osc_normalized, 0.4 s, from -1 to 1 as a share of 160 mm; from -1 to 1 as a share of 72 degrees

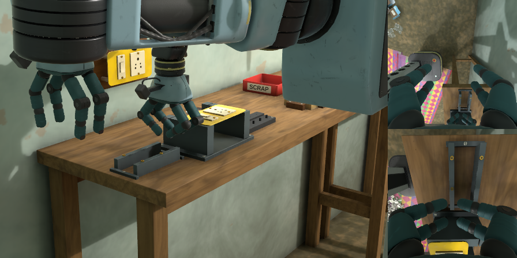R 421 39 52, 0 0 -100, 100 0 0, 14, tips 19 -15 109, 19 15 109, -19 15 109, -19 -15 109. L 380 329 164, 0 0 -100, 100 0 0, 75, tips 19 46 131, 19 -45 131, -19 -45 131, -19 45 131. Base. Camera -311 898 434, 59 -75 -31, -79 -62 0

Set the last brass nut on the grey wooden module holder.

[-0.020, -0.624, 0.158, 0.003, 0.002, 0.000, 0.75, 0.000, 0.000, 0.000, 0.000, 0.000, 0.000, 0.000, 0.000, 0.000, 0.000, 0.000, 0.000, 0.000, 0.000, 0.000, 0.000, 0.000, 0.000, -0.34, 0.000, 0.000, 0.000, 0.000, 0.000, 0.000, 0.000, 0.000, 0.000, 0.000, 0.000, 0.000, 0.000, 0.000, 0.000]
